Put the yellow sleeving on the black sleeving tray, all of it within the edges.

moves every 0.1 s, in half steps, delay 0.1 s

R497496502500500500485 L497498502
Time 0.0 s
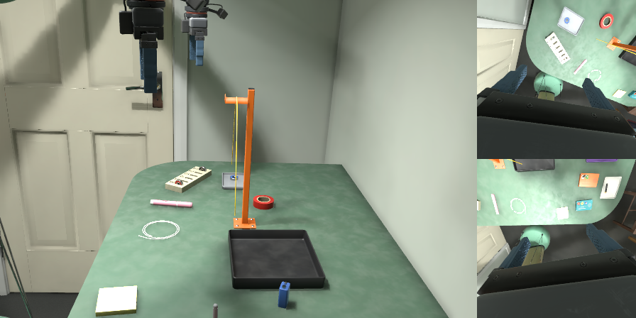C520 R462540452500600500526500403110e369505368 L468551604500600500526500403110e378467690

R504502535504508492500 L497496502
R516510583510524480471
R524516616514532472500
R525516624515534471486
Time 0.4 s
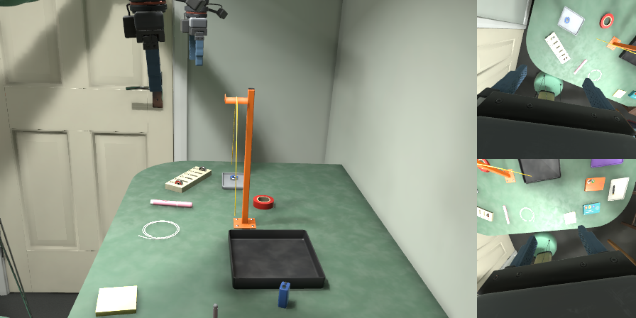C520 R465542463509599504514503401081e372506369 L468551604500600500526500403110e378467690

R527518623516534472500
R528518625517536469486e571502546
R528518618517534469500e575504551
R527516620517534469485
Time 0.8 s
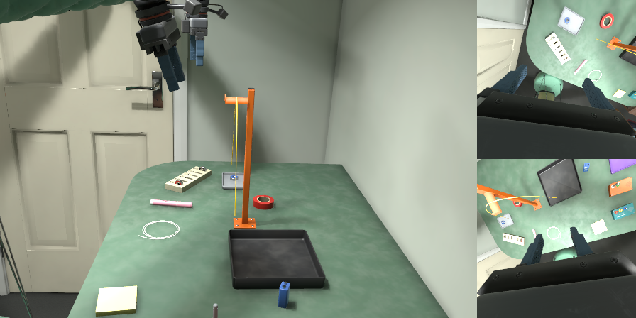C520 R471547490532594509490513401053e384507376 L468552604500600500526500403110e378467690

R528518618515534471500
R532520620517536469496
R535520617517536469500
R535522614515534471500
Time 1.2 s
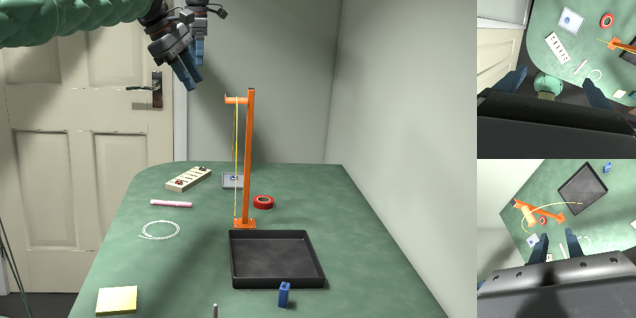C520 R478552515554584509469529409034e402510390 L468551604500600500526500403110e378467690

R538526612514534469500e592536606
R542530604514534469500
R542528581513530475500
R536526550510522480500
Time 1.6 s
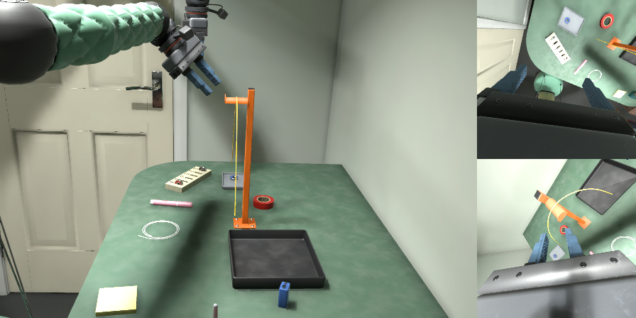C520 R488558538571570501456546423034e420517411 L468551604500600500526500403110e378467689

R523516520505512486500 L496496498
R506506505
hold
hold
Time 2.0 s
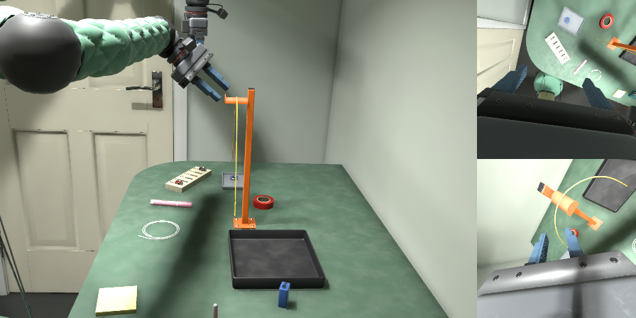C520 R492562542576565498454552428034e425522420 L468551603500600500526500403110e378467689

R497496502
L498500504
hold
R497494502
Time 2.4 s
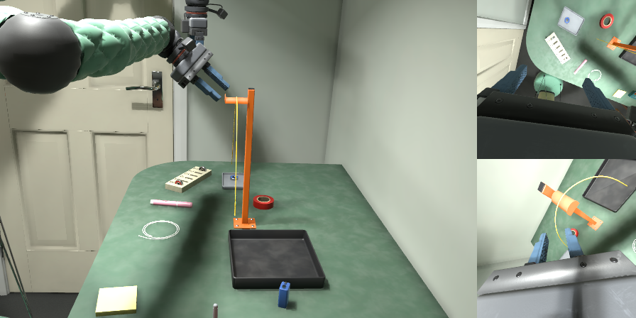C520 R492562542576564498454552428034e425522420 L468552604500600500526500403110e378467689

hold
hold
hold
R497496502
R500498503 L497496502
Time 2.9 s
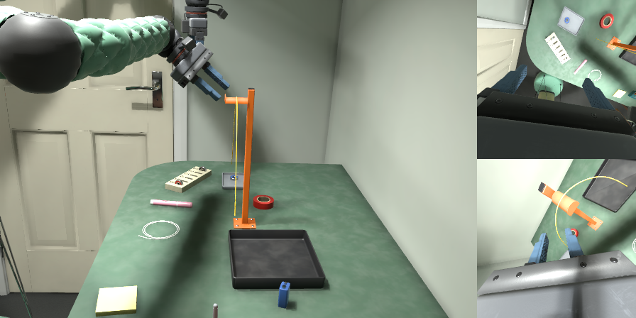C520 R492561542576564498454552428034e425522420 L468551604500600500526500403110e378467689

R517512502
R531528501503502500495
R534532502
R528526501500500500491
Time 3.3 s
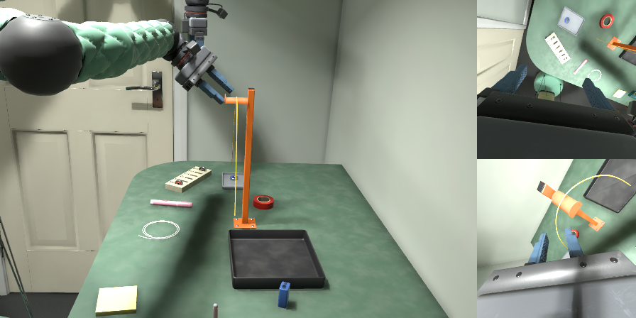C520 R496565542576565498453552429031e426523421 L468551604500600500526500403110e378467689

R520516500
R511508501
hold
hold
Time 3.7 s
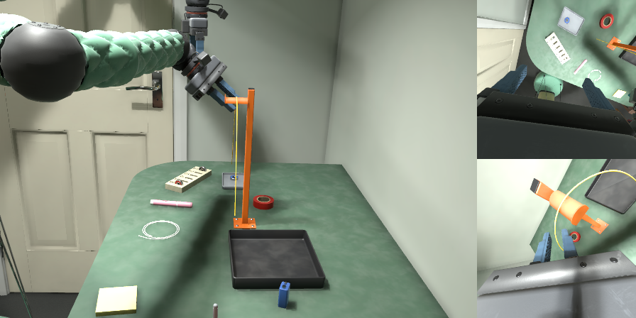C520 R501570542576565498453552429022e426525422 L468551604500600500526500403110e378467689

R497496502500500500478
hold
hold
hold
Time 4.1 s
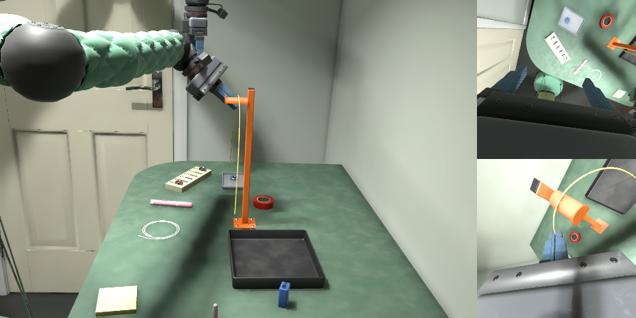C520 R502570542576565498453552429000e426525422 L468551604500600500526500403110e378467689

R496494501
R496478501
R496458501
R490448497504500499500
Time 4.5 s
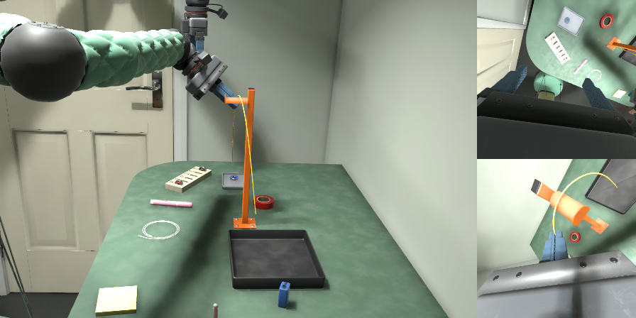C520 R501568542576565498453552429000e426525422 L468551604500600500526500403110e378467689

R482446493507500500500
R475454487510500500500
R468458482514500502500e482492471
R464468480516500501500e479492466
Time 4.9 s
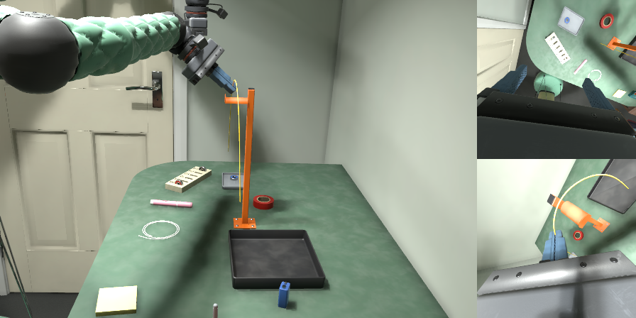C520 R498557540576565502453557432000e423521415 L468551604500600500526500403110e378467689

R464476480516500501500
R464484482516500501500
R465490481516500501500
R464498480516500501500
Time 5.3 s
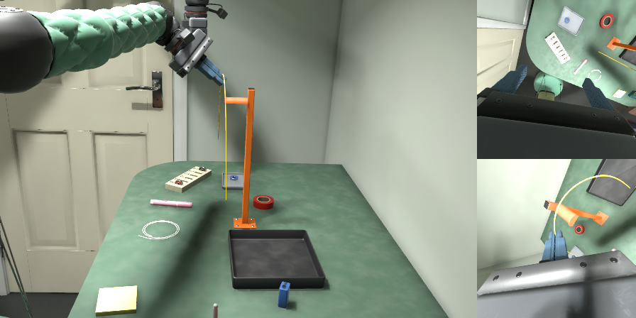C520 R491553536576565509453563439000e418520409 L468551604500600500526500403110e378467689

R467504483514500502500
R477502490510500500500
hold
hold
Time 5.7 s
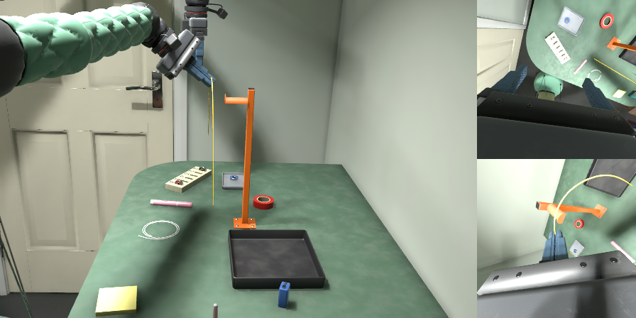C520 R485554532576564515453569446000e412521401 L468551604500600500526500403110e378467690

hold
hold
R514506476508486501500
R534516449517474502500
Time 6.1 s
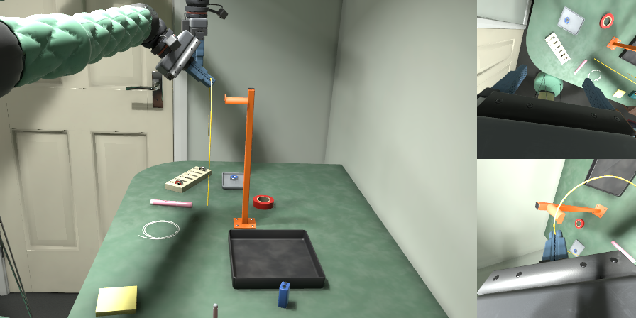C520 R486554532575564517453569445000e409522398 L468551604500600500526500403110e378467689

R544522423522468503500
R548526415524468504500 L496496498
R553530411525470506500e437490448
R557536410523474507500e453486463 L498500504
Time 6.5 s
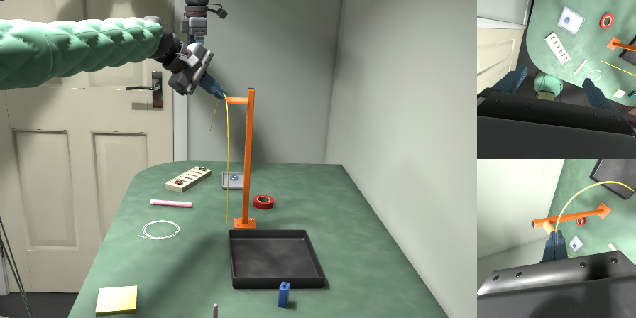C520 R496560515566562543463577447000e392520382 L468551603500600500526500403110e378467689

R558542408519482508500
R558548402514490512500
R556552399507500515500
R551558400497508515500
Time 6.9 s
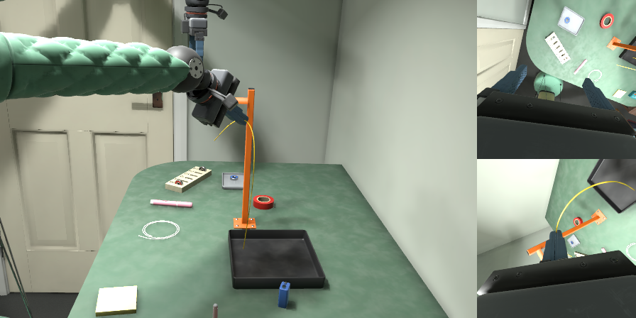C520 R508569497556559557463580453000e386519378 L468552604500600500526500403110e378467690

R550558404488514517500
R551556405480518520500e534506524 L497496502
R555556407475516527500e552506538
R560554414470512530500e568512551
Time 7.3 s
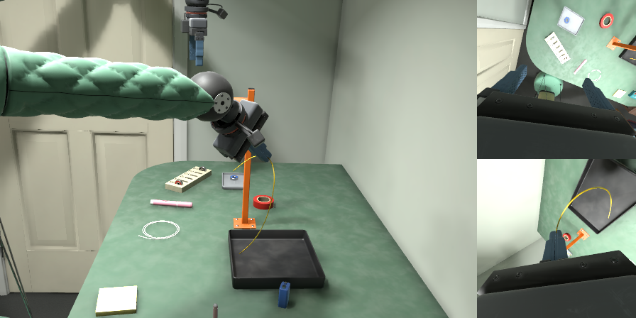C520 R520583475552570548449571452000e387520379 L468551603500600500526500403110e378467690

R556568429470512533500e580516565
R550584447471516535500
R536596478480524533500
R524608504488532530500
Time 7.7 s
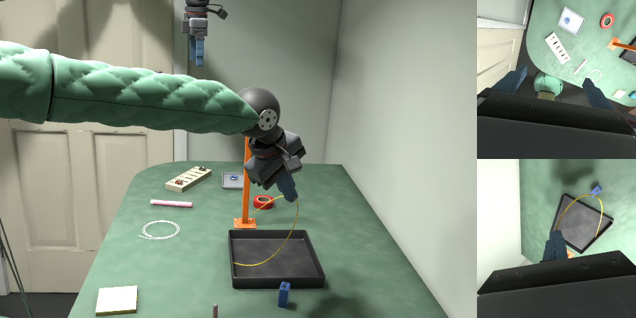C520 R532598459537589528430546446000e399522389 L468552604500600500526500403110e378467690

R514604527500540523500
R507592542512546519500
R505576546522550516500
R506564551527550515500e536548560 L496496501
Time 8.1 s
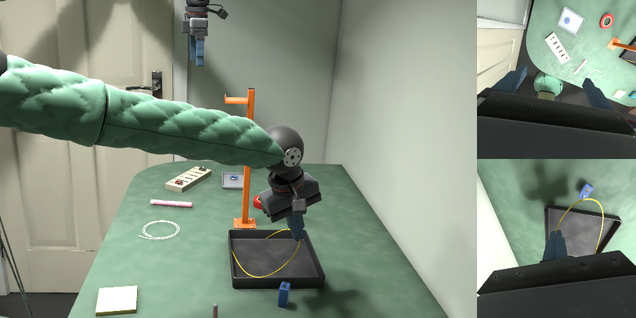C520 R537621463525595520410530469000e411530402 L469552604500600500526500403110e378467690

R505556549527550515500
R505546546525548513500
R505540542524548514500
R504532538521544514500
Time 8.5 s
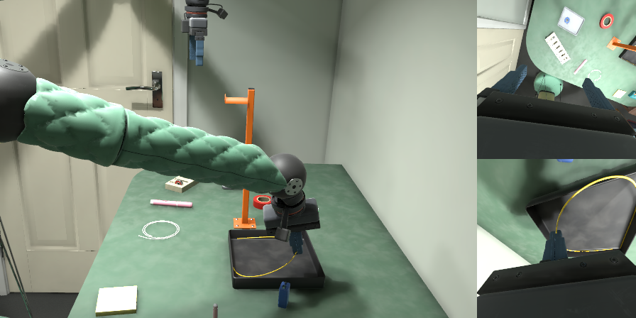C520 R539636474523592531403520515000e416540411 L468552604500600500526500403110e378467690

R502526539520542513500
R500524533515540513500
R502518529513536513500
R501516524511532511500
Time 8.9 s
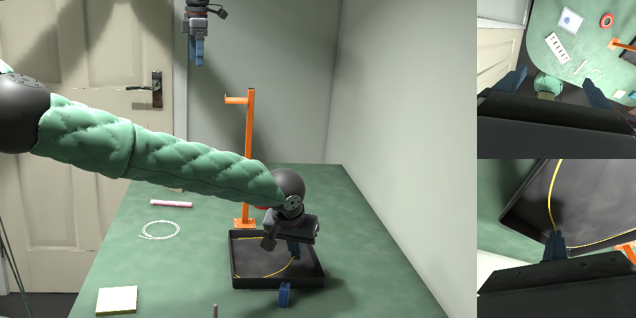C520 R540642482524590536411505546000e418544416 L468551604500600500526500403110e378467690

R500508513508518507500
R498500507502506503500
hold
hold
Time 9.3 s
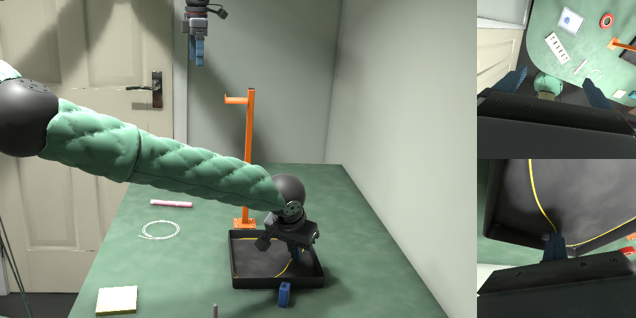C520 R540645484524590537417499556000e418545417 L468551604500600500526500403110e378467690

hold
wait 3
R496494501
hold
hold
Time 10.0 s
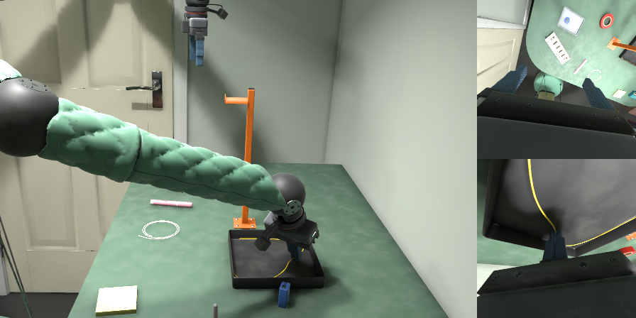C520 R540645484524590537417499556000e418545417 L468551604500600500526500403110e378467690

hold
R497496502499500498514
hold
R498494501500500500500
hold
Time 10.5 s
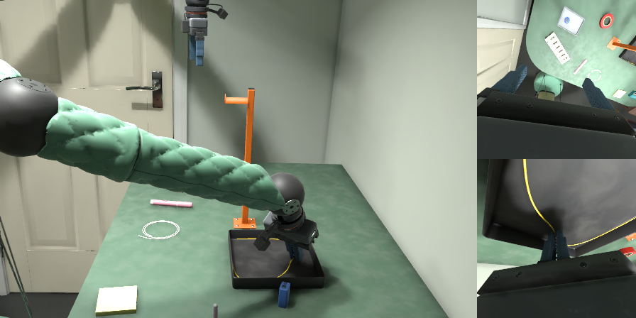C520 R540645484524590537417499556013e418545417 L468551604500600500526500403110e378467690

hold
hold
R492474499500500500505
R481430495
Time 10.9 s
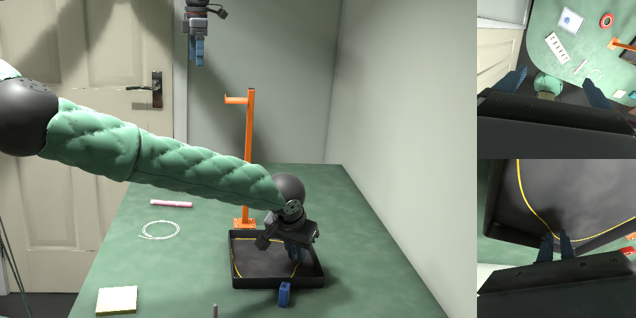C520 R540643484524590537417499556019e418544416 L468552604500600500526500403110e378467690

R466398488500500500515e486454463
R449392483e478448451
R433402486500500500521
R421412485
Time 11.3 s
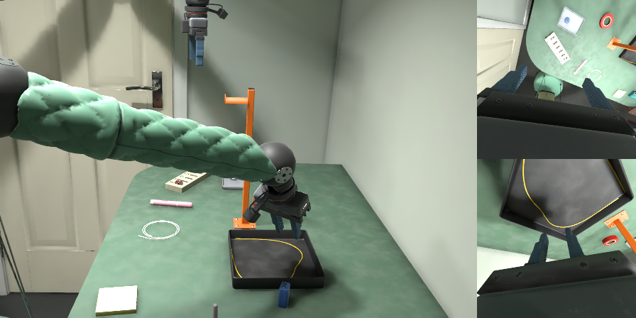C520 R532625481524590537417499556044e413535406 L468551604500600500526500403110e378467690

R413426486500500500526
R406436486
R419450489
R455472494
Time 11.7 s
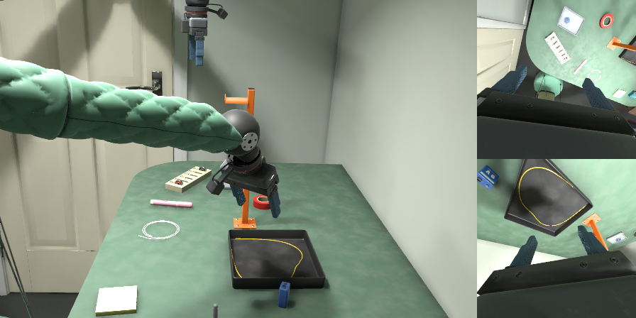C520 R513610478525590536418500557080e400526390 L468551604500600500526500403110e378467690

hold
R498498504
L498498504
R496496501
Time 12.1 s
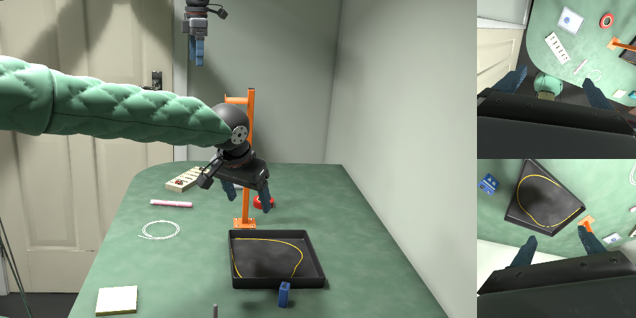C520 R511608478525590537418500557080e396524387 L469552604500600500526500403110e378467690

L494494502
L494496499
hold
hold
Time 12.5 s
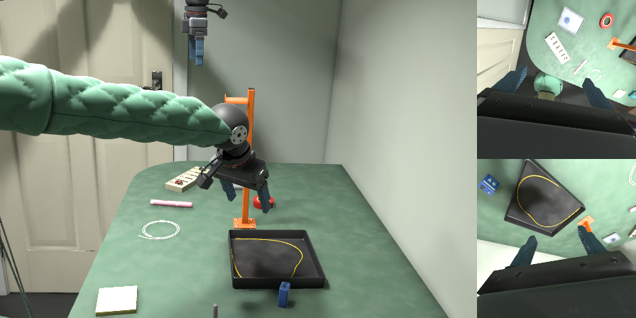C520 R510608478525590537417499556080e396524386 L468551604500600500526500403110e378467690

hold
hold
hold
hold
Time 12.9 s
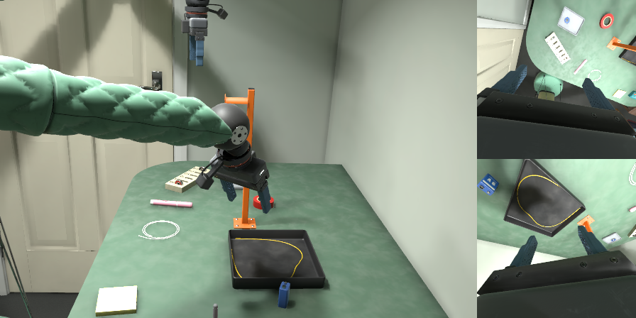C520 R511608478524590537417499556080e396524386 L468552604500600500526500403110e378467690

hold
hold
hold
hold
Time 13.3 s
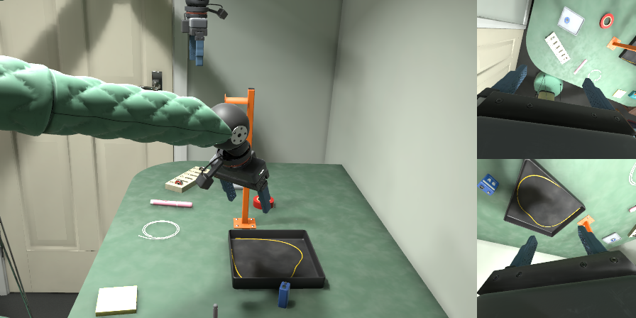C520 R510608478524590537417499556080e396524386 L468551604500600500526500403110e378467690

done
